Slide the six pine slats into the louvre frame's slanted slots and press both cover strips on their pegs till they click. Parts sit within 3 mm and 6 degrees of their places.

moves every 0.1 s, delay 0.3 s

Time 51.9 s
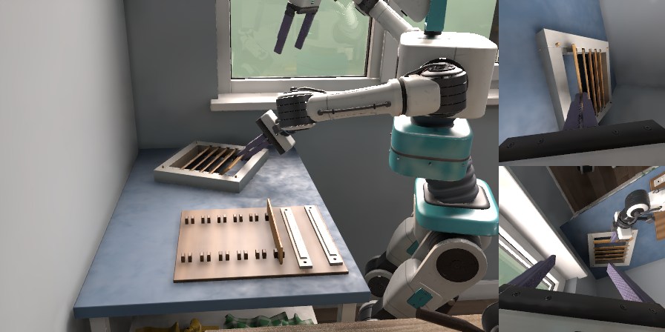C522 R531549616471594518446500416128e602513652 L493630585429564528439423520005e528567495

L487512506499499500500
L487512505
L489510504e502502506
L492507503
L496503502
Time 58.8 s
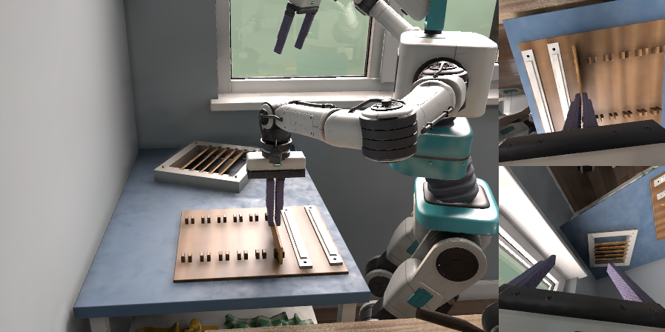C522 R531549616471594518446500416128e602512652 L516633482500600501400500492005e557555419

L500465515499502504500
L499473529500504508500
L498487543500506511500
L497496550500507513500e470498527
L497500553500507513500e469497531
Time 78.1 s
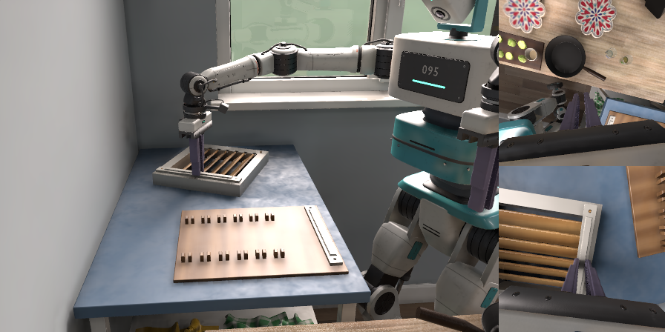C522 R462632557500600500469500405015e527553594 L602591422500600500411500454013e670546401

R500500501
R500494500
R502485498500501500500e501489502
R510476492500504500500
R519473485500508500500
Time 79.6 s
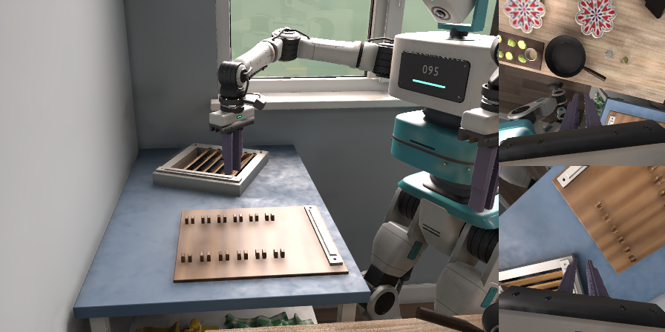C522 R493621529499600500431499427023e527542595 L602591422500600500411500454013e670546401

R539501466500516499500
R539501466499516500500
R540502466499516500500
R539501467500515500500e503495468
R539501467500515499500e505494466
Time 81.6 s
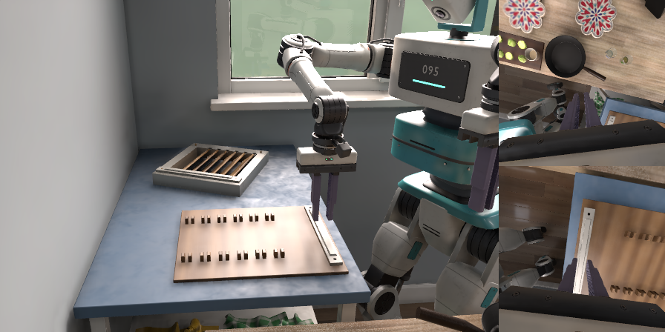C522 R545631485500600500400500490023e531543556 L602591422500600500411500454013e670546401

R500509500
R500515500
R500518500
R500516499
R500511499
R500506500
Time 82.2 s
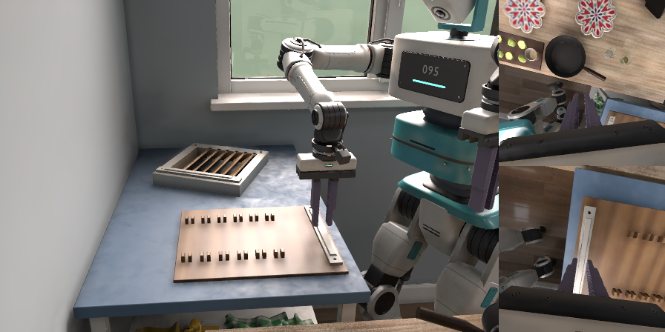C522 R545637485500600500400500490023e531546555 L602591422500600500411500454013e670546401

hold
hold
R500502500500501500477
hold
R500502500500500500500
hold
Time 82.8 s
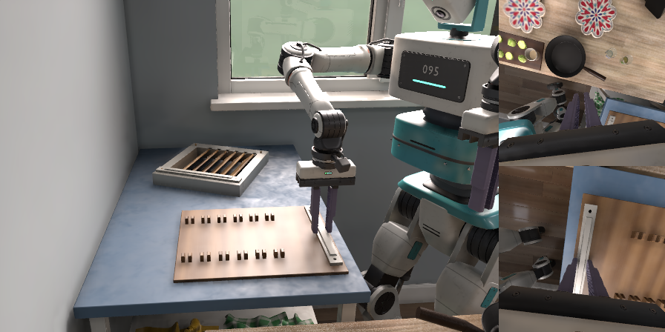C522 R545639485500600500400500490023e532548555 L602591422500600500411500454013e670546401

hold
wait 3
R500494501
R500484501
R498470504500499500500
R494462512500497500500
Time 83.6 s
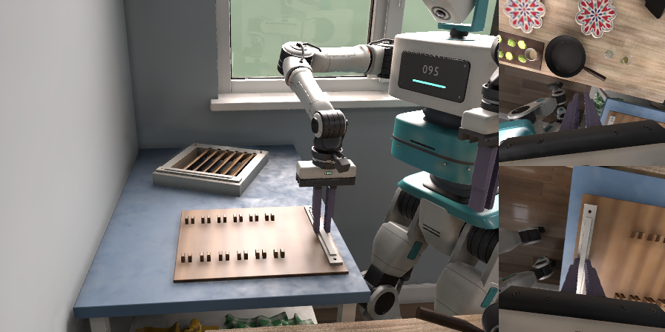C522 R545639485500600500400500491015e532548555 L602591422500600500411500454013e670546401

R487469526500493500500e494479528
R481482538500490500500
R479492546501489499500
R477497548501488499500
R477499547501488500500
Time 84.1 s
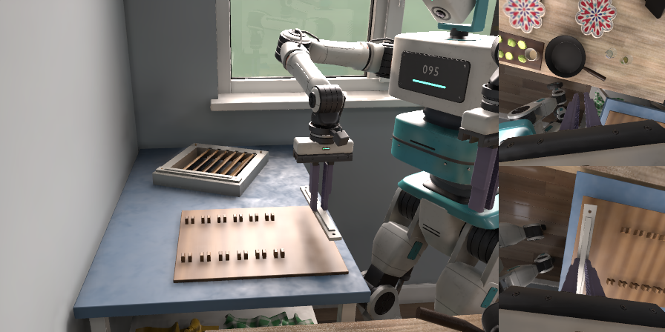C522 R541624493499600499401499483015e529538568 L602591422500600500411500454013e670546401

R477499547501488500500
R477499548501488500500
R477499548501488500500e507500546
R478499547500488500500e510500544
R477498547500488500500
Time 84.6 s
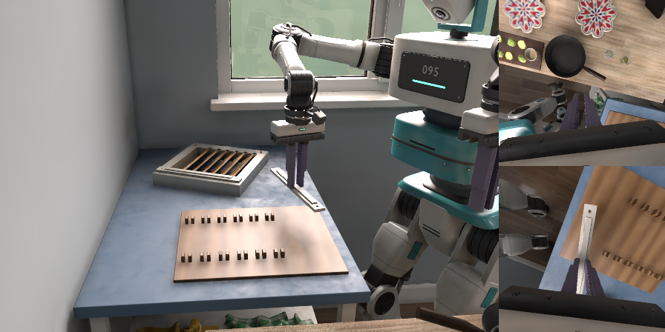C522 R528622519500600500408500461015e528539595 L602591422500600500411500454013e671546401

R477499548501488500500
R477499547501488500500
R477498547501488500500
R477498547501488501500
R477498547500488501500
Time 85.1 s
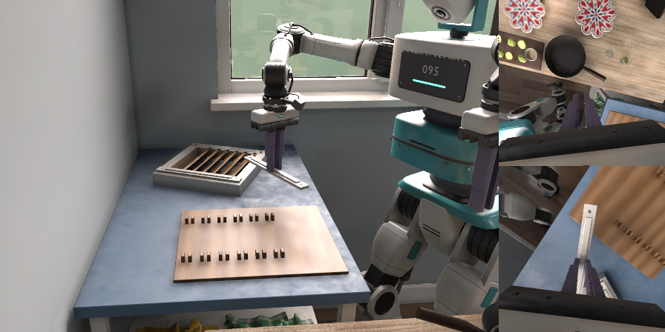C522 R516622545500600499419500441015e535542619 L602591422500600500411500454013e671546401

R477498547500487500500
R476499547501487500500
R477499547501488500500
R477499547501488500500e514503515
R477499548501488500500e512501512
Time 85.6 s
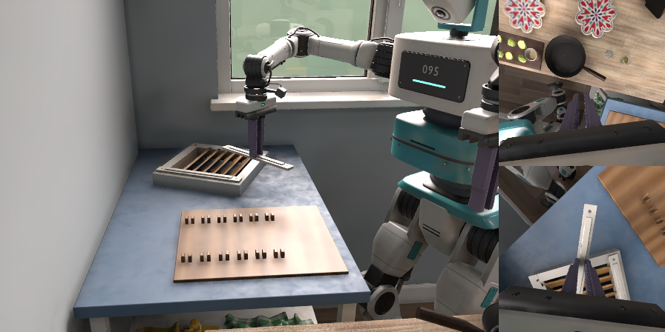C522 R504621569500600499433499426015e544545633 L602591422500600500411500454013e671546401

R477498547501488501500
R477499547501488501500
R477499547500488500500
R479501544500488500500
R484509533501491501500
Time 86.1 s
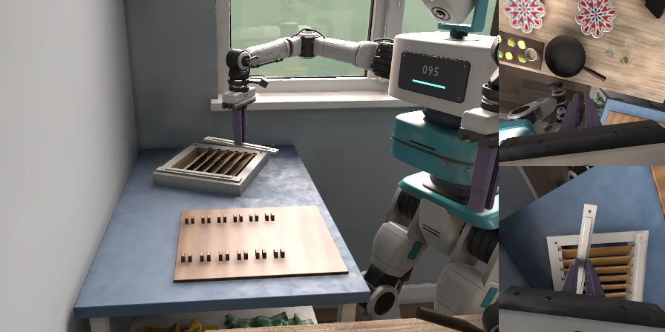C522 R490620597500600500454500411015e552548641 L602591422500600500411500454013e670546401

R490516520501495501500
R495516509501497501500
R498512502
R500508500
R500505499
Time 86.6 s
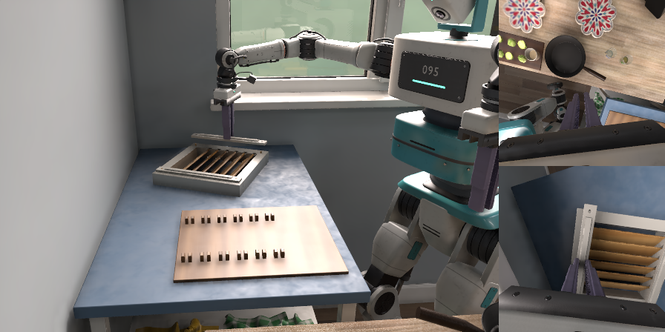C522 R482625615500600500468500405015e552549642 L602591422500600500411500454013e670546401

R500504499
hold
R500501500
hold
hold
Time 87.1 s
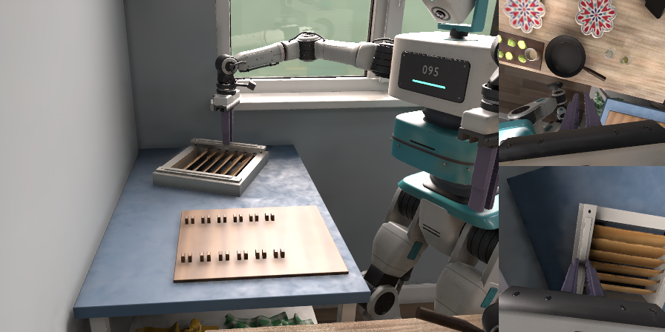C522 R482628615500600500469500405015e551550641 L602591422500600500411500454013e670546401

hold
R500502500
R500504500
R500505501
R500506500
R500508500
R500510500
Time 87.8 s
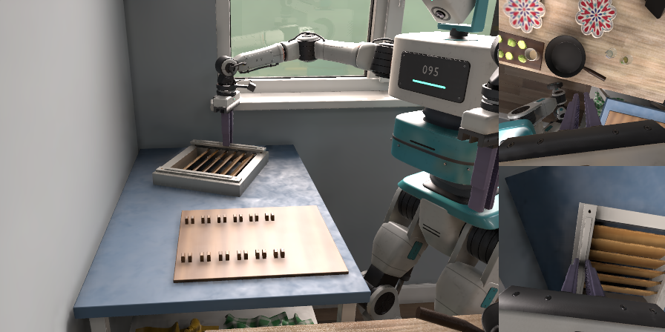C522 R482630615500600500469500405015e551550641 L602591422500600500411500454013e670546401

R500513500
R500517500500500499500
R500518500
hold
hold
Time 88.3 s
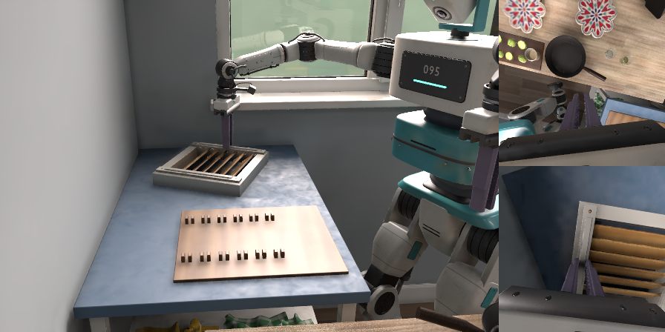C522 R482632615500600500469500405015e551550641 L602591421499600500411500454013e670546401

R500511500
R500504500
R500501500
R500498500
hold
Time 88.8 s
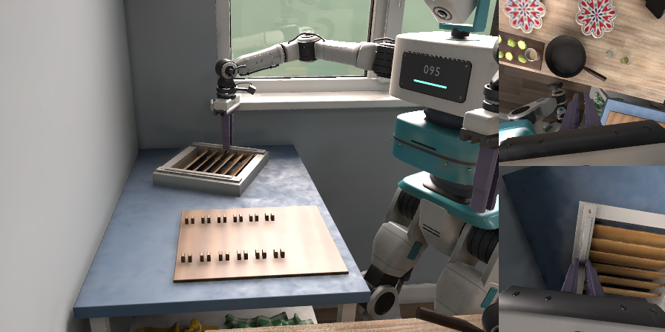C522 R482632615500600500469500405015e551551641 L602591422500600500411500454013e671546401

hold
hold
R500498499500500500510
R500498499500500500508
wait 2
R500500501
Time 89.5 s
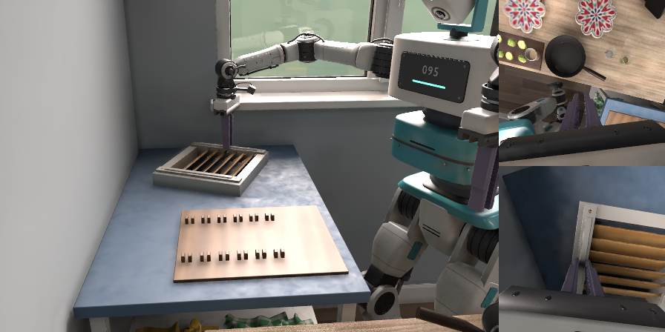C522 R482632615500600500469500405015e551550641 L602591422500600500411500454013e670546401

R500494501
R501484500
R504472498
R507463496500500500540e506493504
R514460493500500500540e509493507
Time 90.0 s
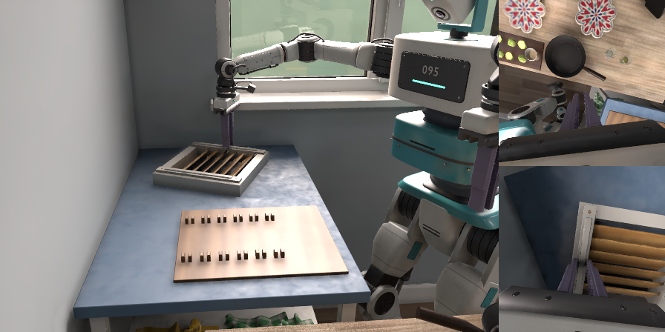C522 R482629615500600500469500405023e551550642 L602591422500600500411500454013e670546401

R520461491500500499540
R522464490500500499540
R521466490500500499530
R517474492
R511483494
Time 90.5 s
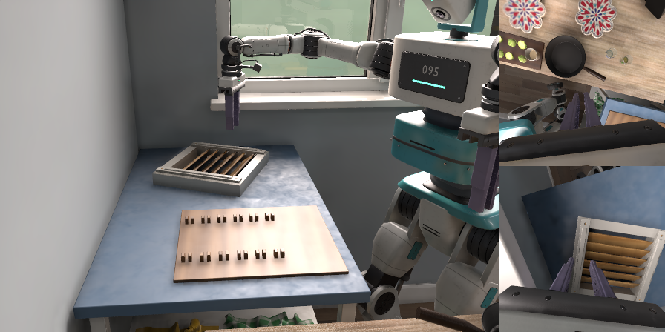C522 R489609612500600500469500405061e556548645 L602591422500600500411500454013e670546401

R505493497
R502498499500500500500
hold
hold
hold
